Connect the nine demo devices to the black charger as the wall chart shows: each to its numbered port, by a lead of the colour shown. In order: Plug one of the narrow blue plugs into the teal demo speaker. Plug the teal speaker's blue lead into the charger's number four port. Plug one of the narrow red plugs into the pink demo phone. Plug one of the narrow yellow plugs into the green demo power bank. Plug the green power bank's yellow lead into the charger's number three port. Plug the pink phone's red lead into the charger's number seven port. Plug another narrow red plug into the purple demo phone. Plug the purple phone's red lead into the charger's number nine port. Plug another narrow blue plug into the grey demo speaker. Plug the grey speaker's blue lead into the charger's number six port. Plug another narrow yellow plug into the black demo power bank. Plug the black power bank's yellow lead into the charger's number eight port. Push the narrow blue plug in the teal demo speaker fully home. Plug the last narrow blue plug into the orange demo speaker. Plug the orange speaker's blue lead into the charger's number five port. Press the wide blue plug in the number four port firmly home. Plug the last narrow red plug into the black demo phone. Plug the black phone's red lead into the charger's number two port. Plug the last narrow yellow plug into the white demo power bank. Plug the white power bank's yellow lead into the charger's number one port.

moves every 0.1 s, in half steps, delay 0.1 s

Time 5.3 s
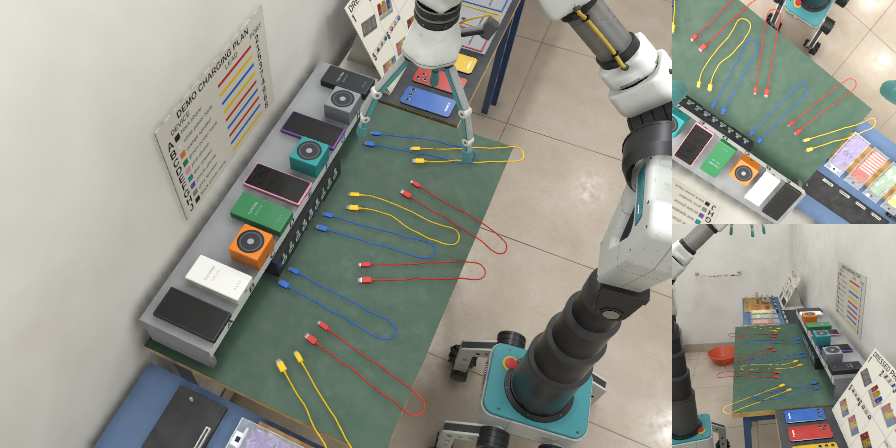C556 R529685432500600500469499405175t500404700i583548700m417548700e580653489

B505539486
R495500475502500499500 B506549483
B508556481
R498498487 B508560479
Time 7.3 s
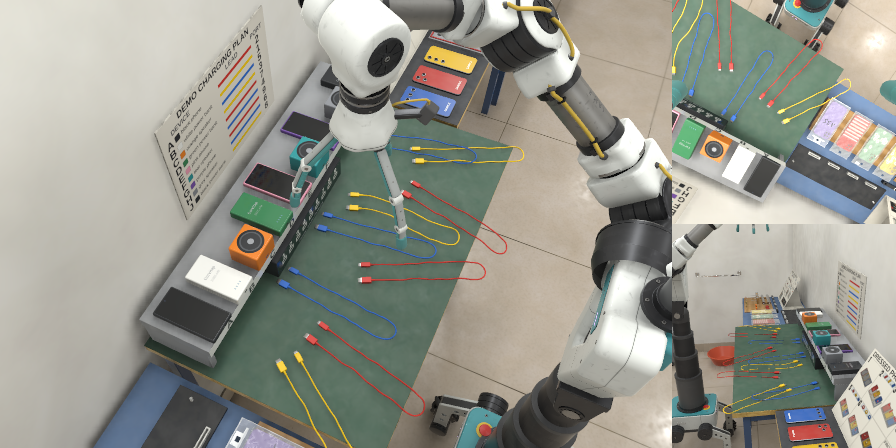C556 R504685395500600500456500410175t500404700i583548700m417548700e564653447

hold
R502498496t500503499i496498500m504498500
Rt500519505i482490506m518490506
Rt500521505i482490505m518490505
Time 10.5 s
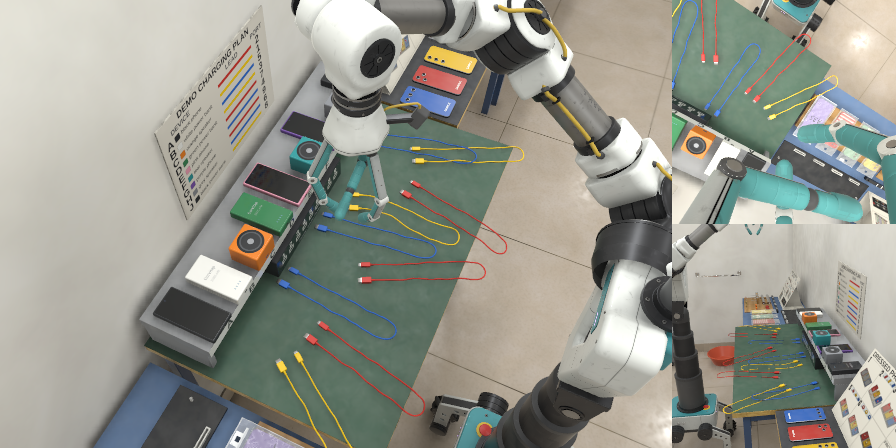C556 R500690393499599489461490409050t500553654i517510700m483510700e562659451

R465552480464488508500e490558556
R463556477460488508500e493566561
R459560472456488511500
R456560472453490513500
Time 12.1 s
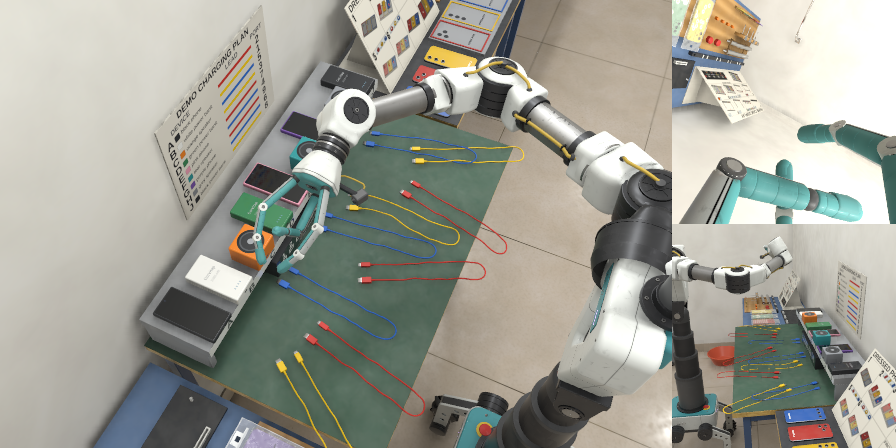C556 R468722392451520415482403487049t500553654i517510700m483510700e580730492

R482582609466558507500e613606527
R492592619472562502500e620594522
R504602626478564496500e621582517
R518612628483564492500e620570510
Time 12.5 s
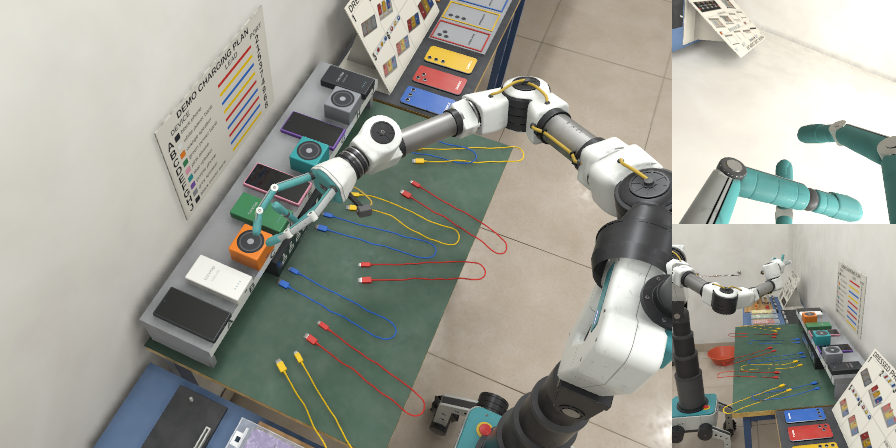C556 R464737414423505436484402511049t500553654i517510700m483510700e600746497

R532618631489564488500
R548626630496562483500
R561628625501560480500e616532500
R576626618504558478500e611524496
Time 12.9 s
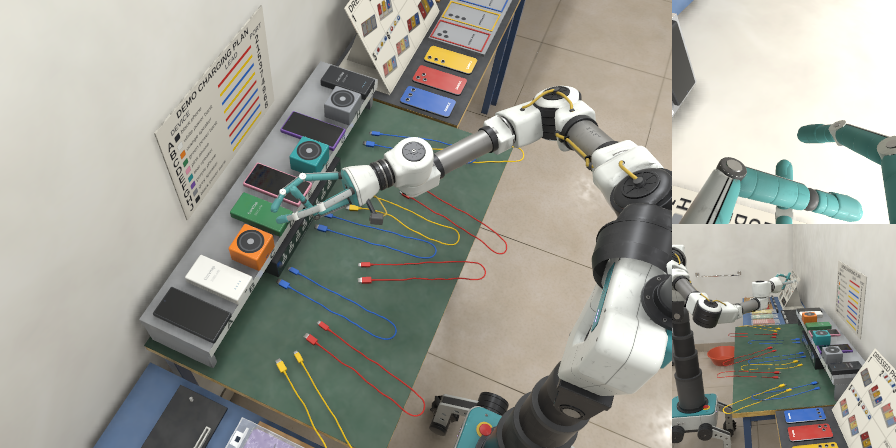C556 R470759439406511467482404522049t500553654i517510700m483510700e620753498

R586622608509554474500e606514495
R595616600512550472500e597500497
R601610591513544469500e590490497
R604600581513540469500e581482498
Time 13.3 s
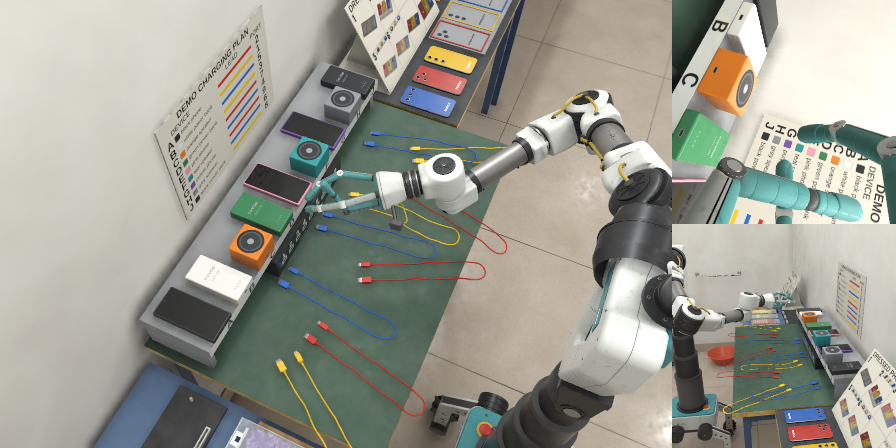C556 R486781460404527497473407523049t500553654i517510700m483510700e637754497

R605588571513536469500e571478497
R601576562514532471500e561478497
R595568551514528471500e552476498
R589556541514524474500e545476498
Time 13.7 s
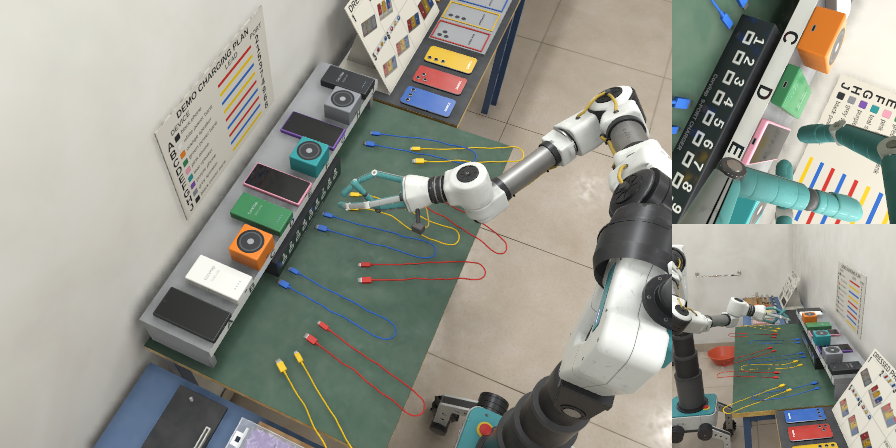C556 R504797473411543518461411523049t500553654i517510700m483510700e649751496

R580544535513520477500e538478498
R570536527511516480500
R555528520508512483500
R542518512505510487500
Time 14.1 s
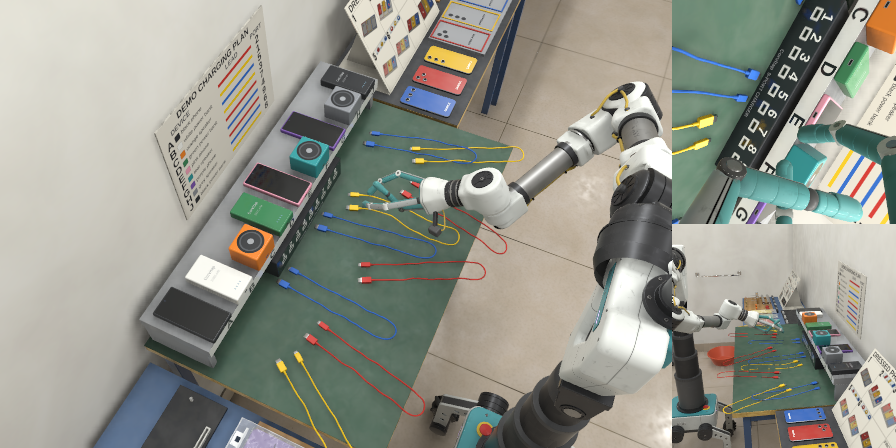C556 R517805479420552530453415522049t500553654i517510700m483510700e654748496

R527510508
R516504501504504495500
hold
hold
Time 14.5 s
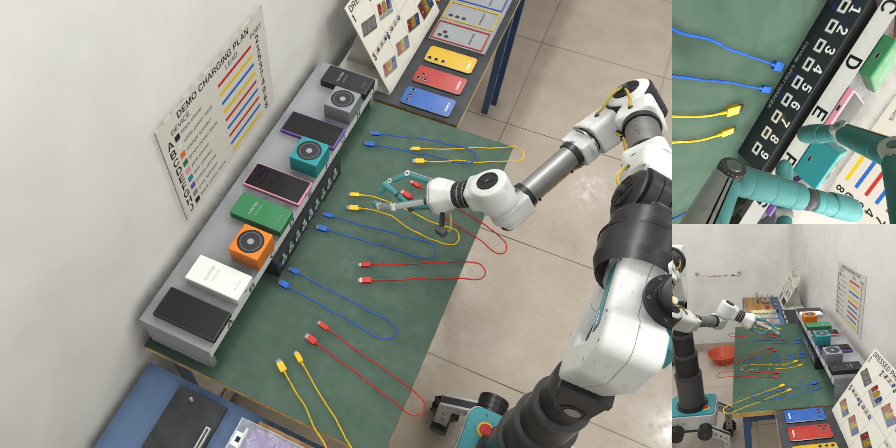C556 R521807481423554533450416521049t500553654i517510700m483510700e655747496

R501498497
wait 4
R499496498
hold
hold
hold
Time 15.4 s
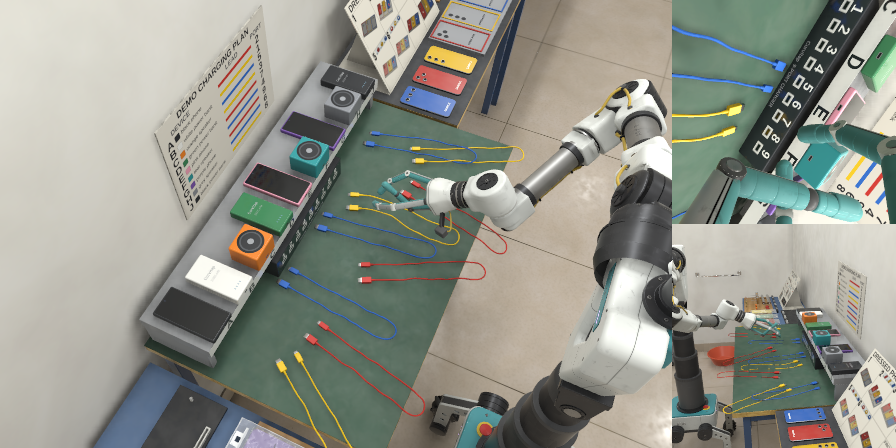C556 R521807481423555533450416521049t500553654i517510700m483510700e655747496

R518484490
R530476484
R514494488500498500500
R481524501
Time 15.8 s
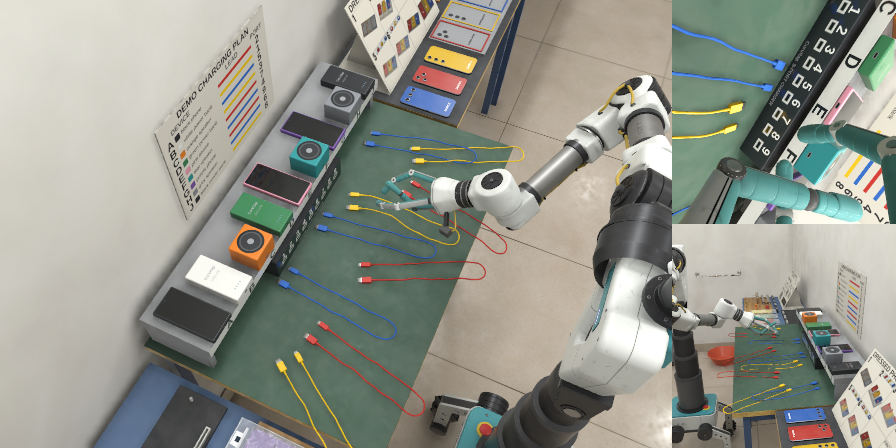C556 R524804479423554533450416521049t500553654i517510700m483510700e657744497

R442554515500496500500
R422568524500496500500
R413574525500496500500
R413576525500496500500
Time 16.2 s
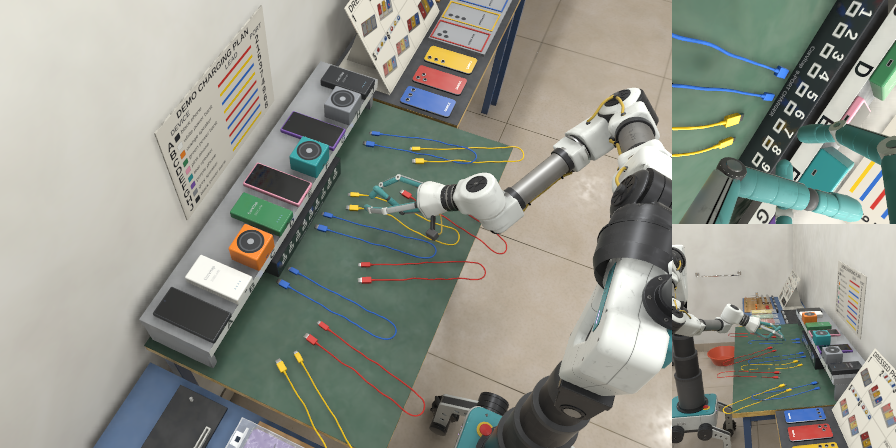C556 R513815483422555531449416520049t500553654i517510700m483510700e650756494

R418572525500496500500
R426564524
R444548517
R461534510500498500500
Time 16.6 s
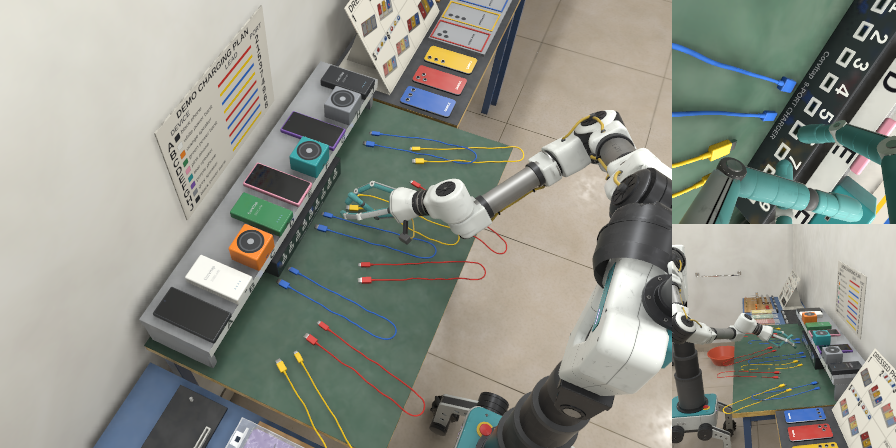C556 R499827488422555530449416520049t500553654i517510700m483510700e640766490

R479518505
hold
hold
hold
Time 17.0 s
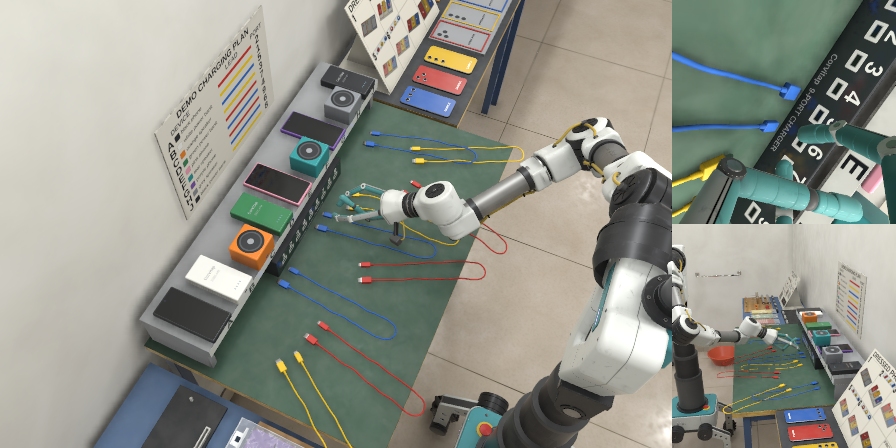C556 R497830489422555529449416519049t500553654i517510700m483510700e638768489

R496516508501496502500e500500500
R490536517501494502500e495506496
R479546522
R472542516
R475534510
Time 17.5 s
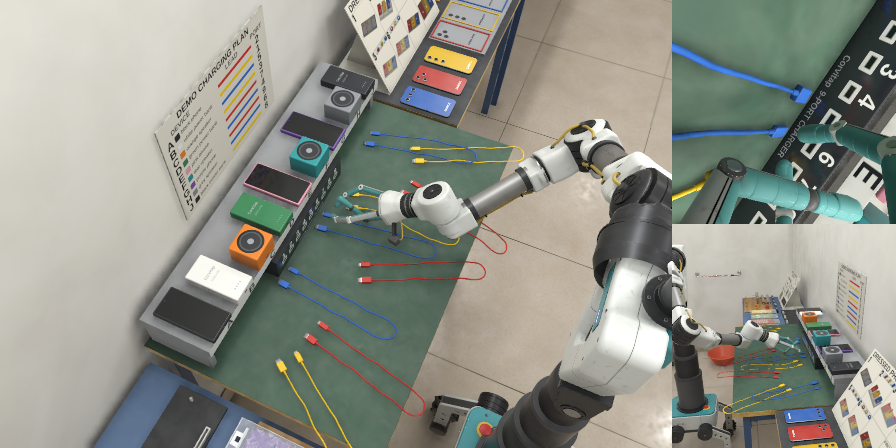C556 R494836492421554527449416518049t500553654i517510700m483510700e635771488

R483526504
R493516500
hold
hold
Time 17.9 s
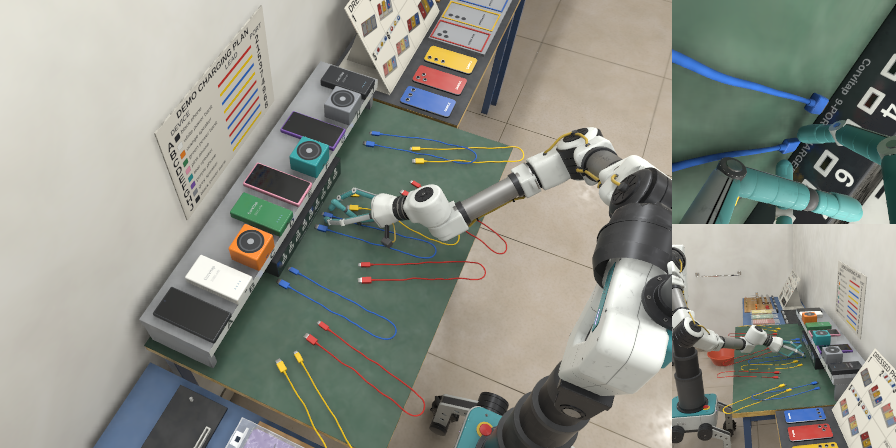C556 R491841493421554527449416518049t500553654i517510700m483510700e633774486

hold
Ri495497500m505497500
hold
Ri495497500m505497500
Ri495496500m505496500
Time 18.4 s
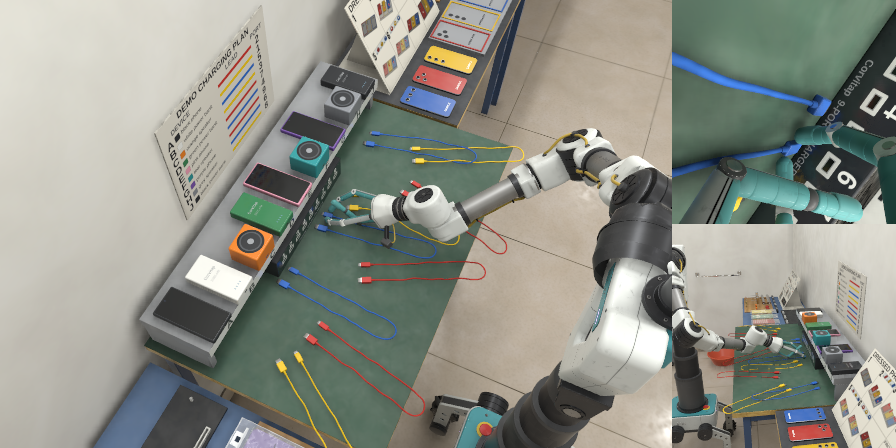C556 R491841493420554527449416518044t500553654i513508700m487508700e633774486

hold
Ri495495500m505495500
Ri494494499m506494499
Ri493493498m507493498
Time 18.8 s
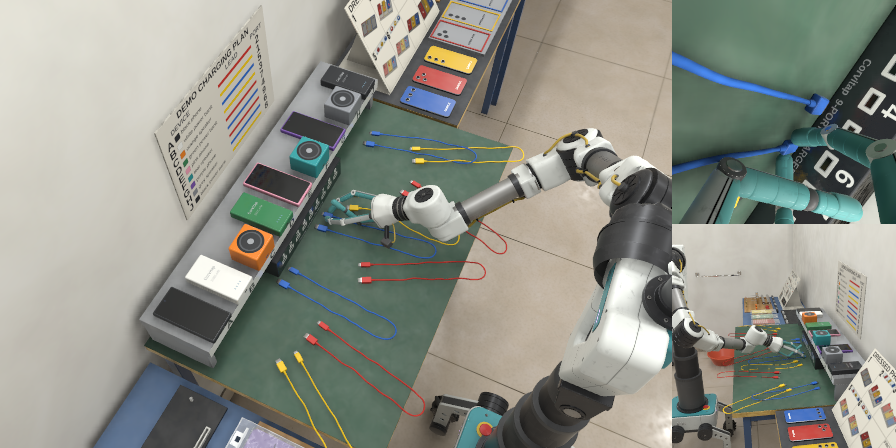C556 R491840493420554527449416517040t500553654i511506702m489506701e633773486

Ri491493496m509493496
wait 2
R501490497i498500499m502500499
R500478493500500500500
R495472479500498500500
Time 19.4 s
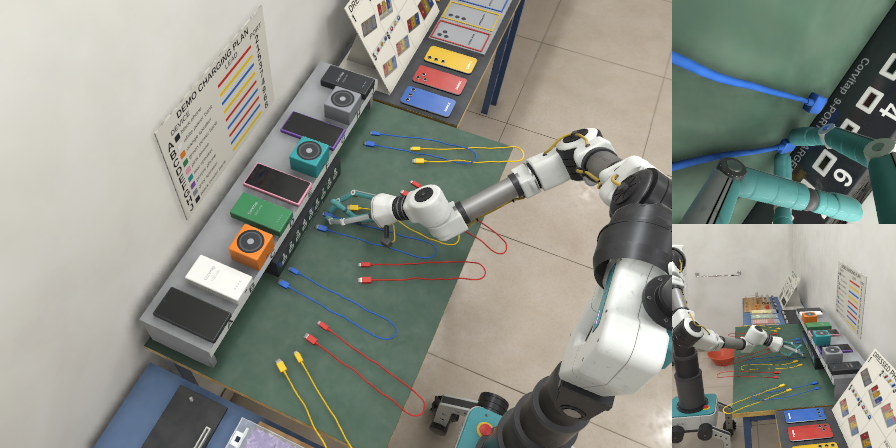C556 R491839493420554527449416517039t500553654i511505701m489505701e633773487

R490474461
R486482447500496500500
R483490444
R487502456
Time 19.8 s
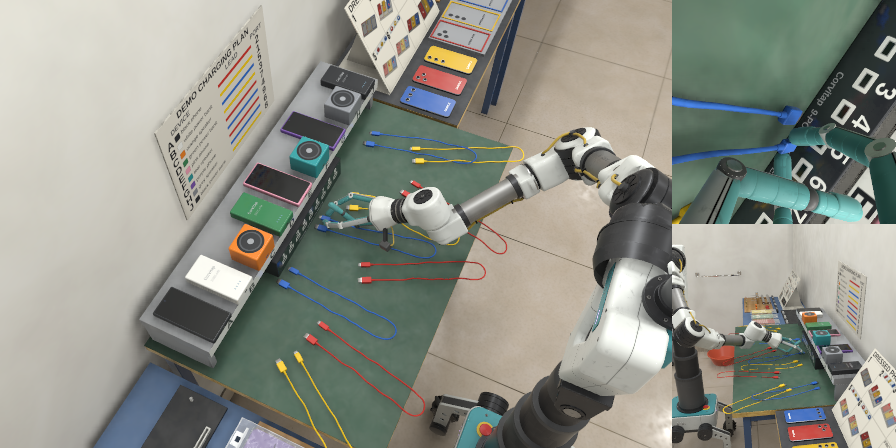C556 R489836485420554526449416517040t500553654i511505701m489505701e632774486

R494512473
R499512488
hold
hold
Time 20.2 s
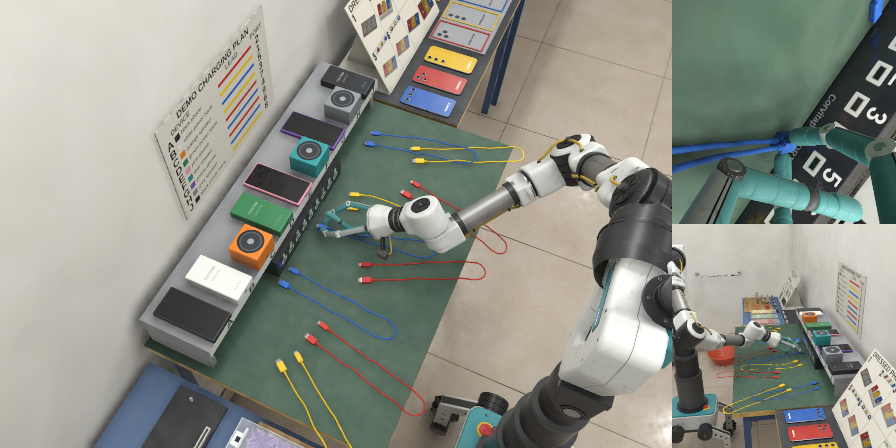C556 R488838482420554526449416516040t500553654i511505701m489505701e630776484

R501498497
Re501494504
hold
hold
hold
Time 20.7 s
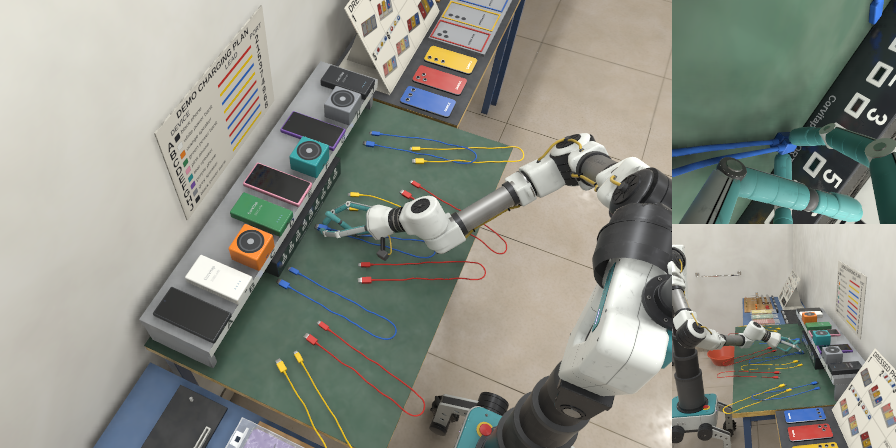C556 R488838482420554526449416517040t500553654i511505701m489506701e630776485

Ri503501499m497502500
Ri502501499
Ri503502499
Ri503502500
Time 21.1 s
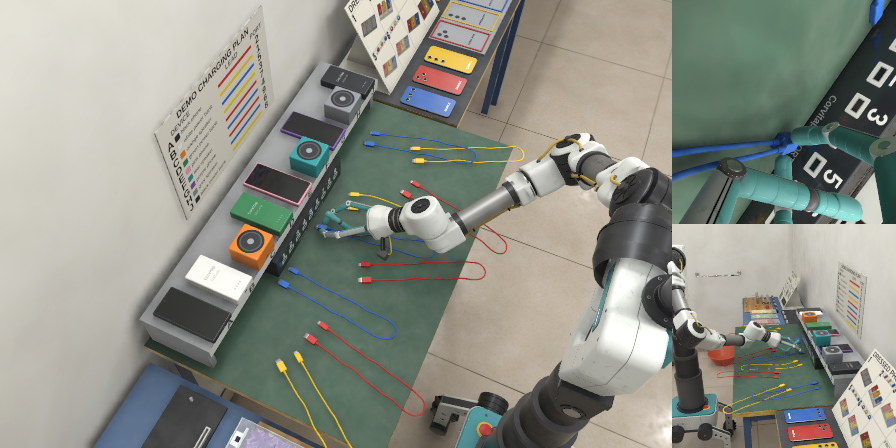C556 R488838482420554526449416517044t500553654i514507700m486507701e630776485

Ri502502500m499501499
hold
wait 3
R502496499499498498500
R503496498499496496500
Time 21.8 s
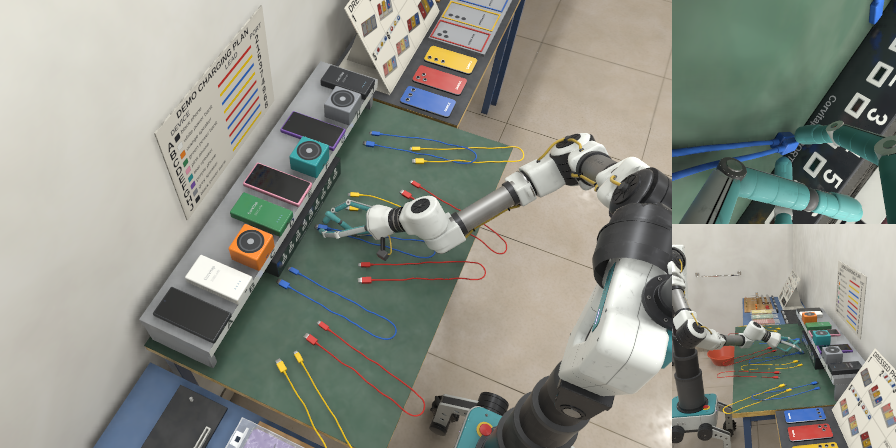C556 R488838482420554526449416517046t500553654i516508700m485508700e630776485

R504496499498494494500m500501500
R506496498498494494500
R506496498498494494500
R506496498498494494500
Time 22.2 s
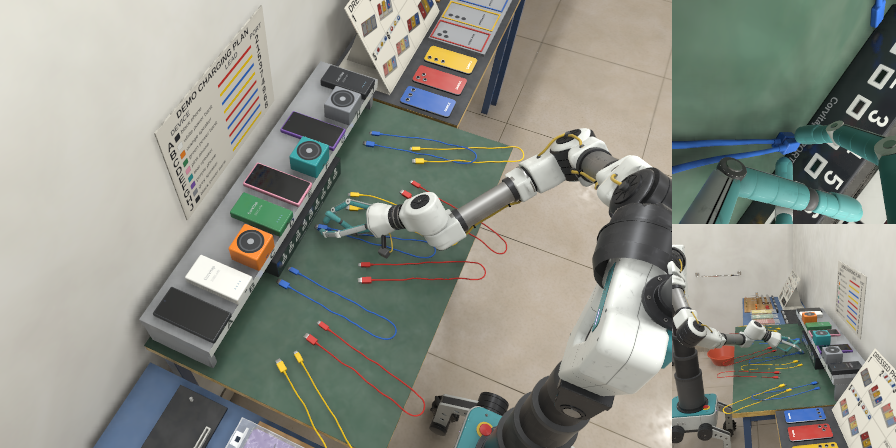C556 R488838482421557522446418516046t500553654i516508700m485509700e630773487

R504496499498494494500
R504498499498494494500
R506500498498494494500
R508500497499496496500
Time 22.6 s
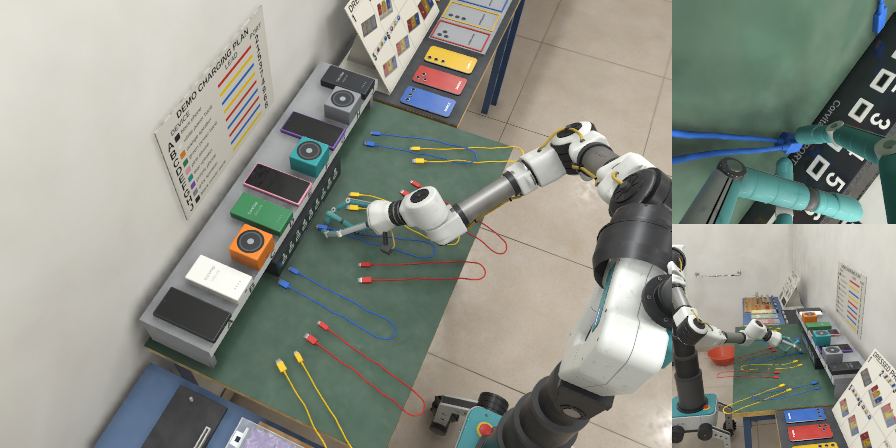C556 R489838482422560519442420515046t500553654i516508700m485509700e630770489

R507500495
hold
hold
hold
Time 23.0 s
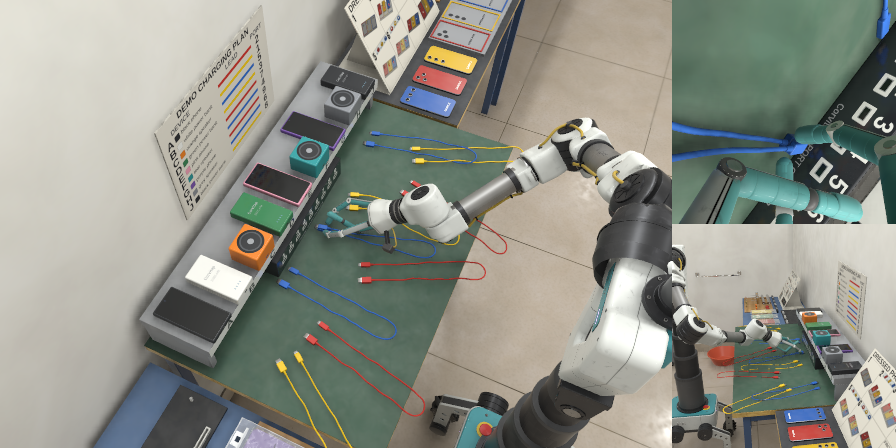C556 R490839482423561518441421514046t500553654i516508700m485509700e630769490

Ri497499501m503498501
Ri493497498m507496498
Ri493496498m507496498
Ri493496497m507496497
Ri493496497m507496497
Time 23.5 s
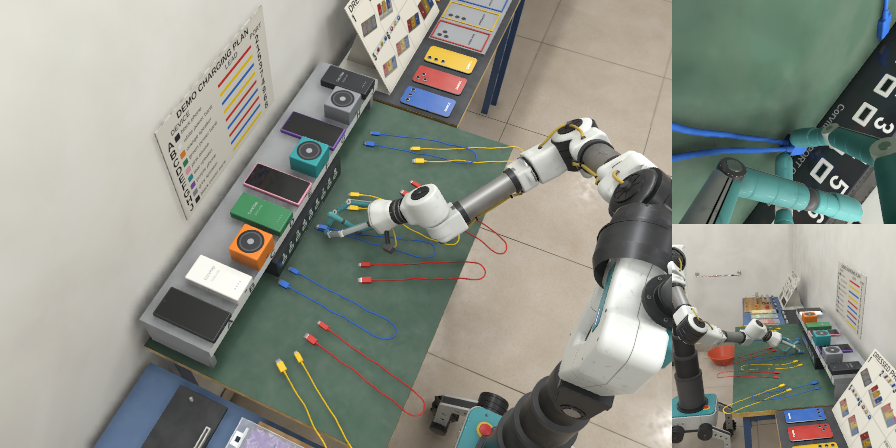C556 R490839482423561518441421514039t500553654i511505699m489506699e630769490

Ri493497497
Ri494499498m506498498
Ri496501500m505500499
hold
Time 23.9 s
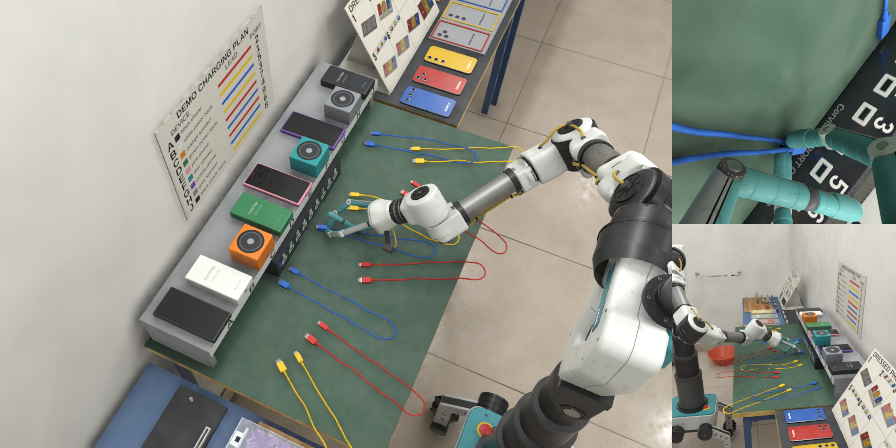C556 R490839482423561518441421514036t500553654i509504698m491504698e630769490

hold
hold
hold
R508480497
R516460499
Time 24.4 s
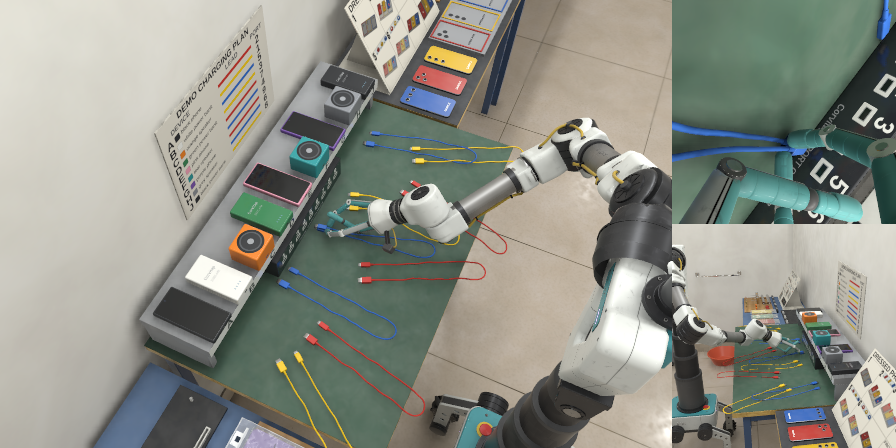C556 R490838482423561518441421514036t500553654i509505699m492504698e630769490

R530438511500506500500
R544424528500512500500
R545416552500518500500e539438532
R541414571502524499500e536434531
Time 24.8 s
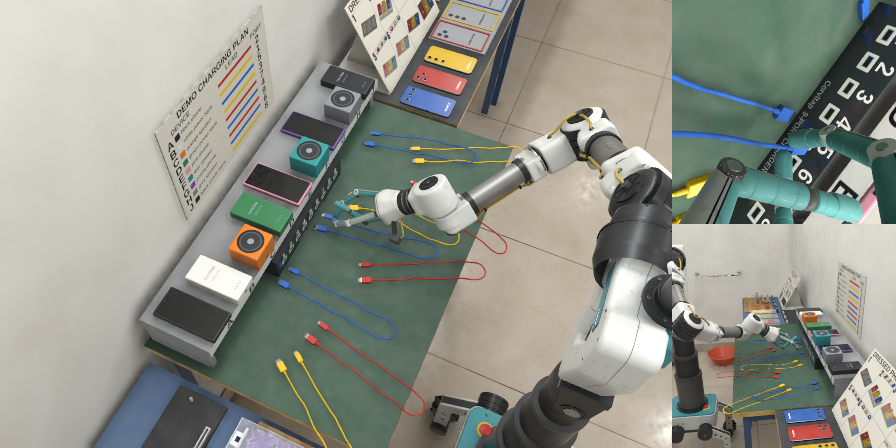C556 R497827487424561522442421518036t500553654i509505699m492504698e636761494

R534414581502526499500
R524422581500526500500
R501446565500518500500
R480474545
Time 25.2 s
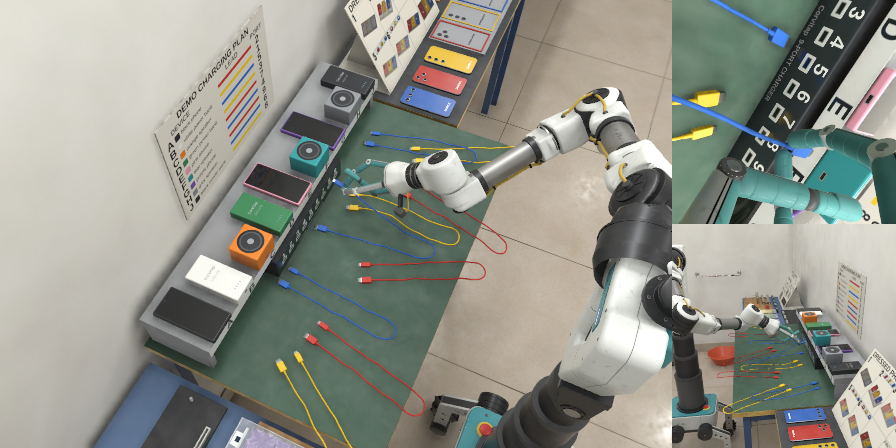C556 R501814501428561533445421526036t500553654i509505699m492504698e640752498

R474492522502506499500
hold
hold
R501496497500500500500
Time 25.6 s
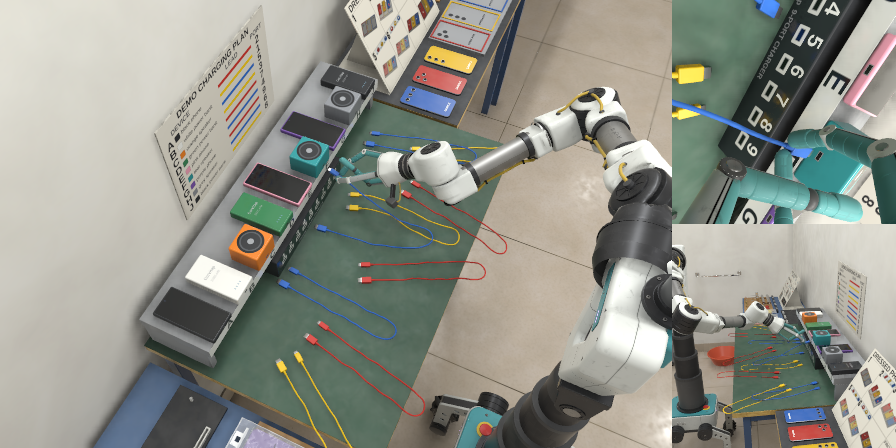C556 R498813504429561535445421527036t500553654i509505699m492504698e637753497

hold
hold
hold
R501496497499500498500
R499494498499498496500
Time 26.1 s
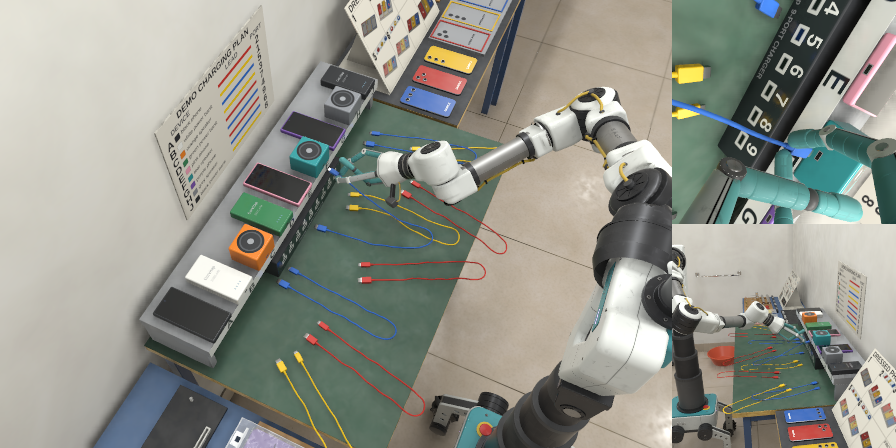C556 R498813504429562534445421527036t500553654i509505699m492504698e637753498

R497492499498498494500
R498492501498498494500
R498492501497498492500
R500492500497498492500
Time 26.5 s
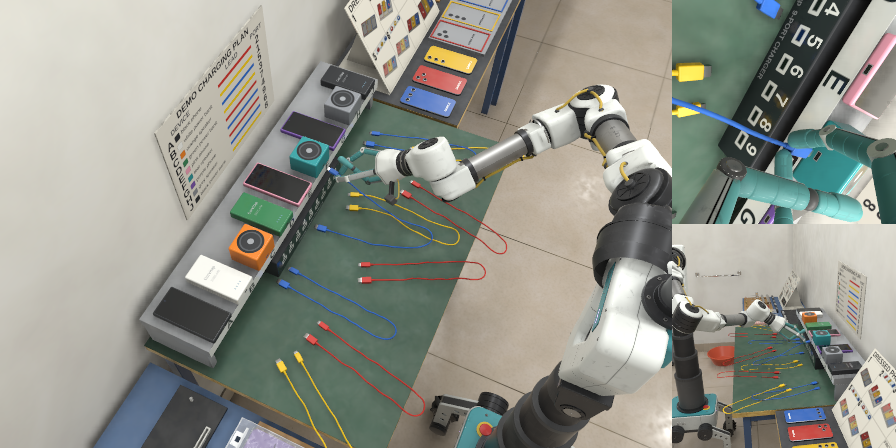C556 R498813505431565533441424527036t500553654i509505699m492504698e635752498

R499492498497498492500
R497490499497498492500
R497490499498498494500
R497492499498498494500
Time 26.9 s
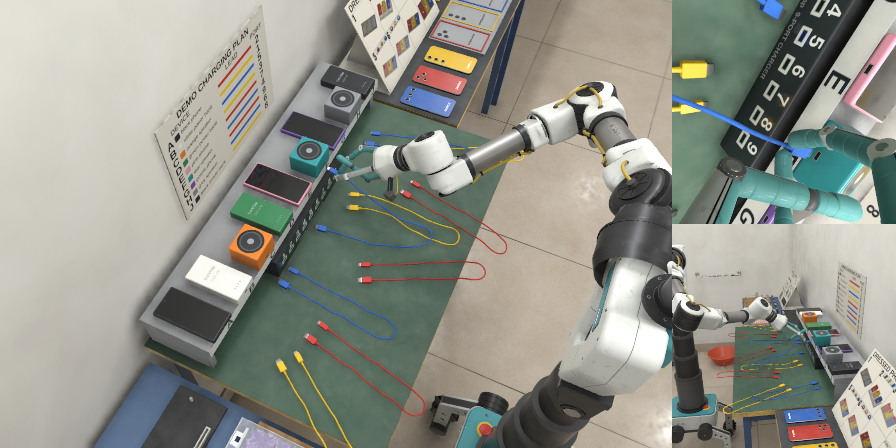C556 R497812505434568531438427528036t500553654i509505699m492504698e634750499

R499492498498498494500
R500492500497498492500
R497492499499498491500
R497492499499498491500
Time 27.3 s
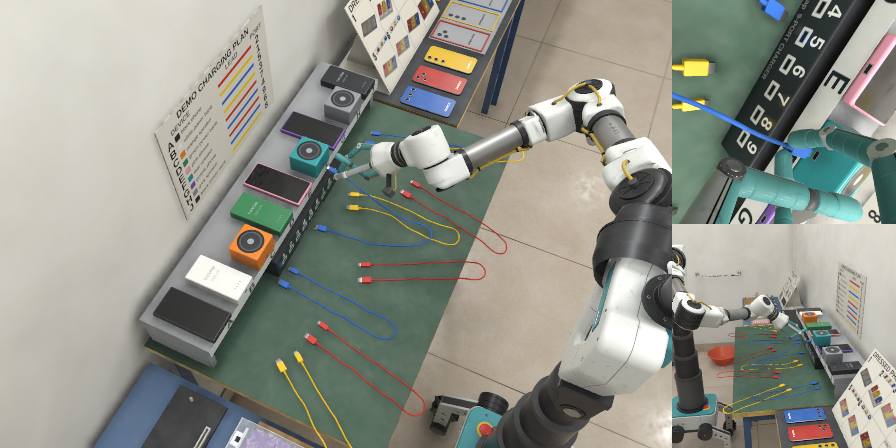C556 R497811506436571529434430528036t500553654i509505699m492504698e632749500

R497492499497498492500
R498492501498498494500
R498492501498498494500
R500492500497498492500
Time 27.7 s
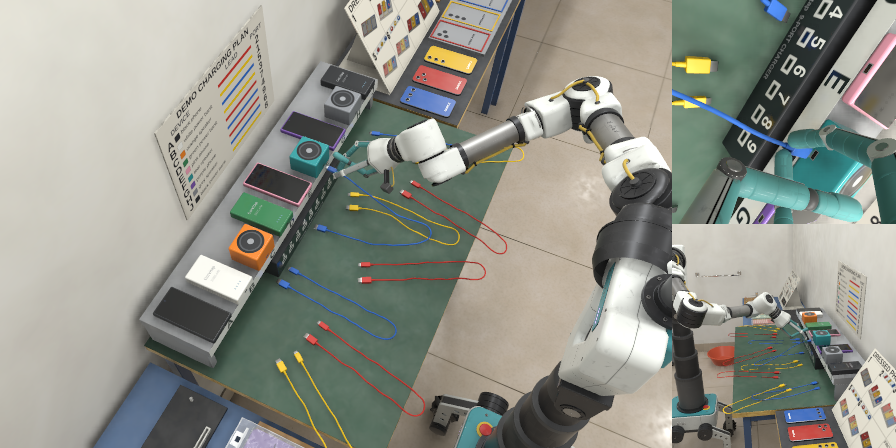C556 R497811506439574527431433528036t500553654i509505699m492504698e631748500

R497490499497498492500
R497492499497498492500
R497492499498498494500
R498492501498498494500
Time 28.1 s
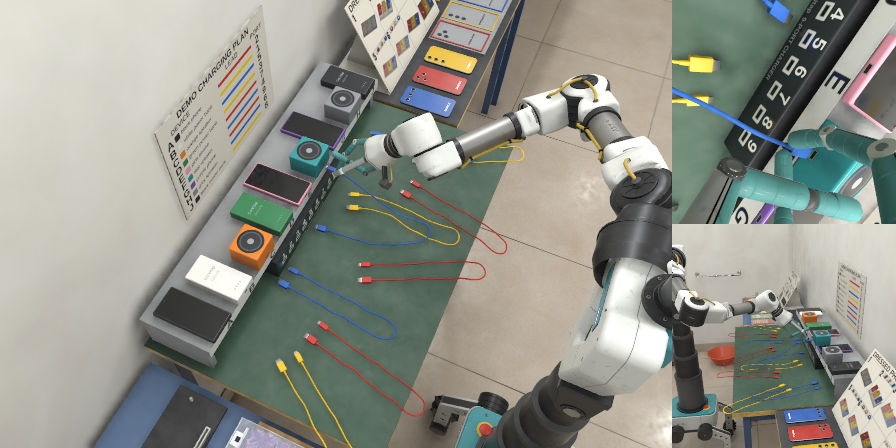C556 R496810506442577525428437529036t500553654i509505699m492504698e629746501

R498496501
R495496503
R493498505
R493498505
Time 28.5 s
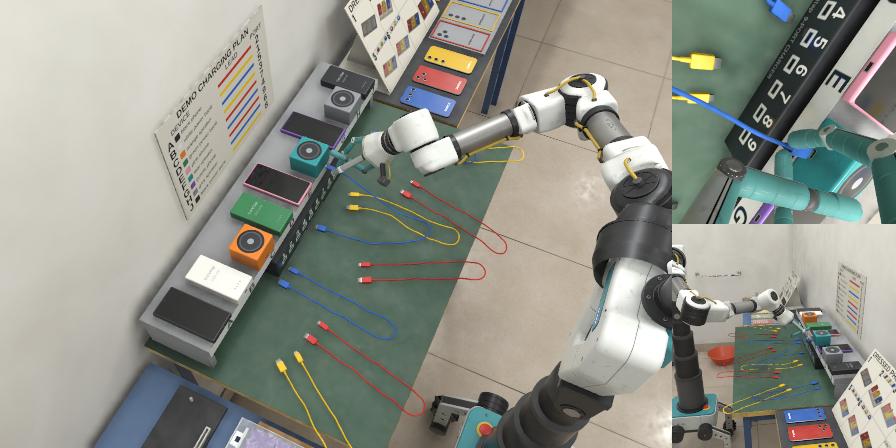C556 R496810507443579524427438529036t500553654i509505699m492504698e627746501

R492498503
R491496501
hold
hold
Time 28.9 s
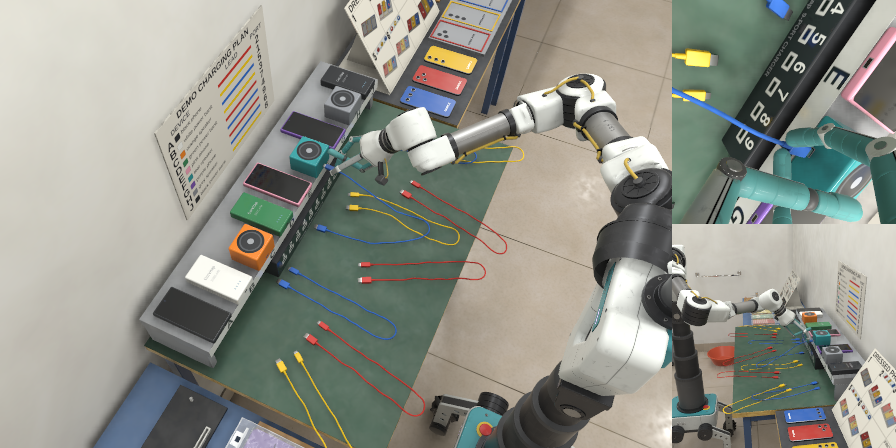C556 R495810508443579524427438529035t500553654i510503698m492502698e626746501

hold
R497492499
R496490501
R493488500
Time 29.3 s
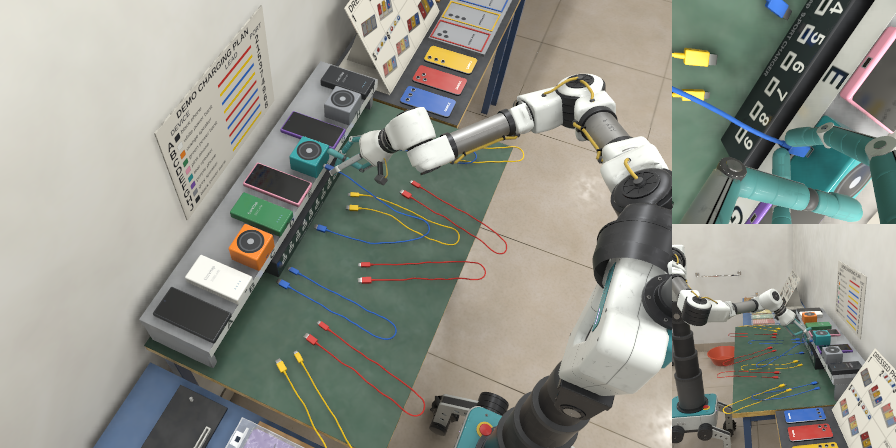C556 R495810508443579524427438529035t500553654i510502698m492502697e626746501

R491490501m503503500
R491494501i496504500
hold
hold
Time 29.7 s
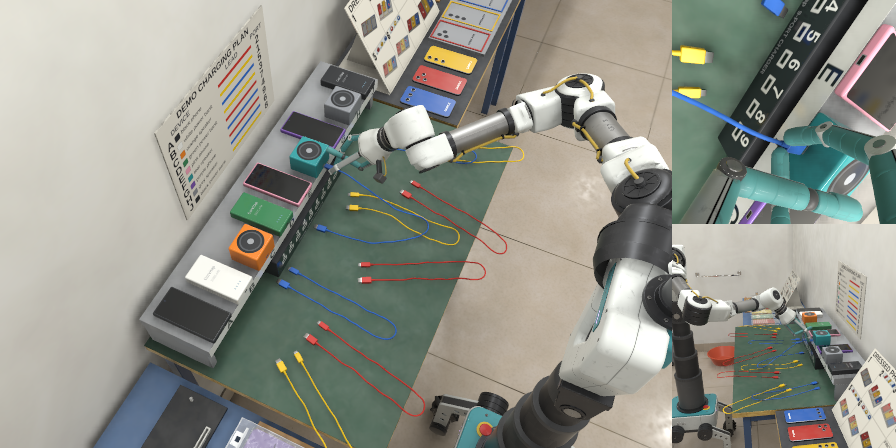C556 R494809508443579524427438528035t500553654i510501698m492500697e625746501

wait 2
R491494504
R486494505
R483494507
R483494507
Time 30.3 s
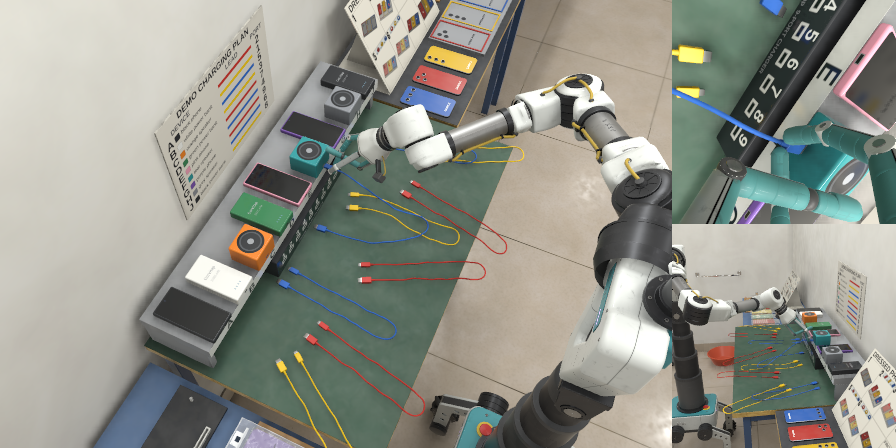C556 R493809508443579524426438529035t500553654i511499698m493500697e624746501

hold
R490496507i495508501m502501500
Ri496510501m502499499
Ri497512502m501497499
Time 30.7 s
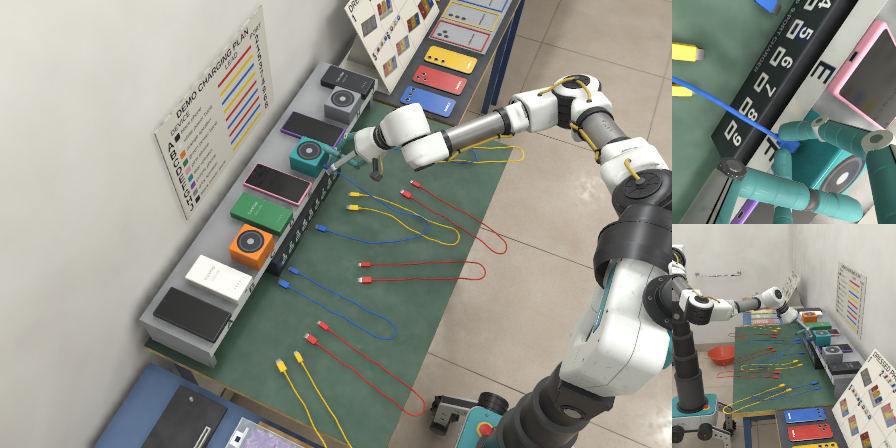C556 R492808509443579524426438528037t500553654i512494697m493503698e623746501

Ri498513502m500497499
Ri498514503
Ri500512503m501497499
Ri495507501m504501499
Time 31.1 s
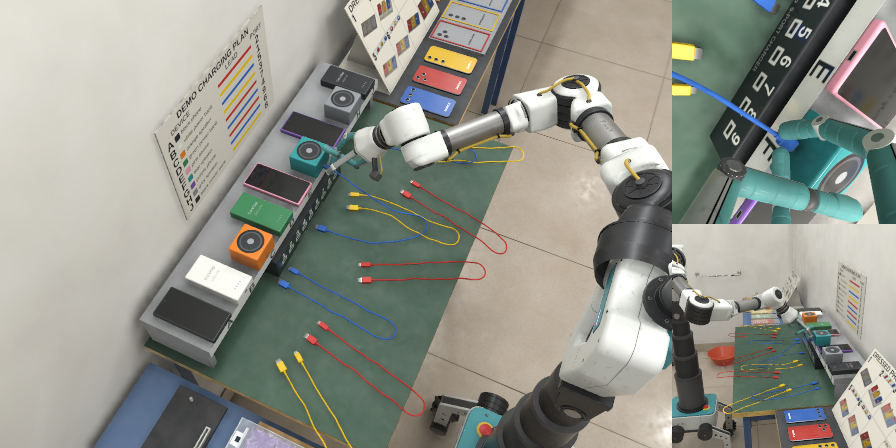C556 R491808509443579524426438528037t500553654i514495697m493500697e623746501

hold
R503498501m503502500
R510498493i495509501m503499499
R517498489m503497498
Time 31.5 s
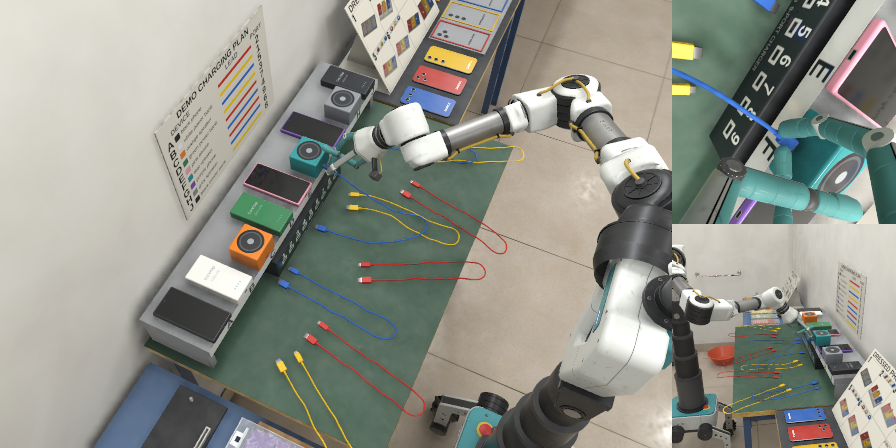C556 R492808509443579524427438528036t500553654i514494697m496502697e624746501

R520498484i497507501m503495498e517490503
R519498485
Ri498501500m503500499
Ri498501500
